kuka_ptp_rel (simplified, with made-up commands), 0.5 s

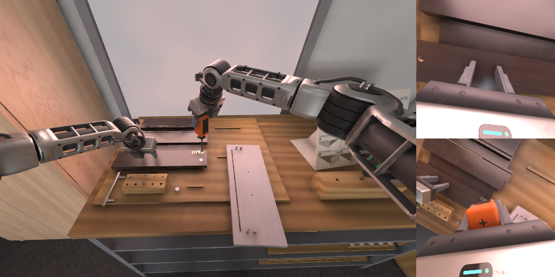R joints 85 15 -86 66 79 -69 15, 602 -28 203, 31 22 -92, 59 -81 0, 42. L joints 77 31 -102 69 -108 51 -140, 597 192 54, 36 -5 -93, -14 -99 0, 44. Torso joints 481. Base. Camera 118 -9 542, 75 -7 -66, -10 -99 0

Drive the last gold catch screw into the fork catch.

R: PTP_REL {A1 -0.41, A2 0.03, A3 -0.07, A4 -0.04, A5 -0.24, A6 0.32, A7 -0.04}
R: GRIP(31.8)
L: PTP_REL {A1 -0.02, A2 -0.08, A3 0.03, A4 -0.18, A5 0.11, A6 0.01, A7 -0.14}
L: GRIP(44.3)
